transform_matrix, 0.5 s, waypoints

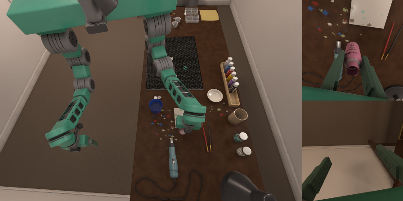R 440 -275 141, 3 0 -100, 2 100 0, 104. L 470 281 187, 0 0 -100, 32 95 0, 34. Base. Camera 639 95 948, -45 5 -89, 20 98 -4
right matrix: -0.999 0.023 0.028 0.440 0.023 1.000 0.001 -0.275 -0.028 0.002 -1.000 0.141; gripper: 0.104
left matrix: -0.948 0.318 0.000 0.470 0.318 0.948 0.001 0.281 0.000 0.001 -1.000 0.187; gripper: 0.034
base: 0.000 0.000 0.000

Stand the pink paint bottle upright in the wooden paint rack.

right matrix: -0.999 0.023 0.029 0.439 0.023 1.000 0.002 -0.274 -0.029 0.003 -1.000 0.141
left matrix: -0.948 0.318 -0.001 0.470 0.318 0.948 0.002 0.281 0.002 0.001 -1.000 0.187; gripper: 0.031
base: -0.034 0.041 0.282
